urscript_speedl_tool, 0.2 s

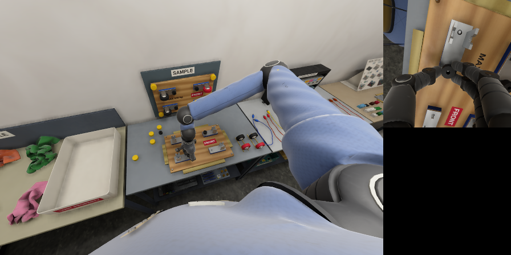R -19 796 382, 0 100 1, -47 -1 88, 18, tips 0 -22 176, 15 18 178, -15 20 177. Camera 858, 0 79 61, 100 0 0

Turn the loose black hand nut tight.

speedl(in_tool([0.000, 0.000, -0.009, 0.01, -0.03, -0.70]), a=5)
rq_move(217)
set_thumb([0.000, -0.015, 0.001])
set_index([0.000, 0.014, 0.000])
set_middle([0.000, 0.015, 0.000])
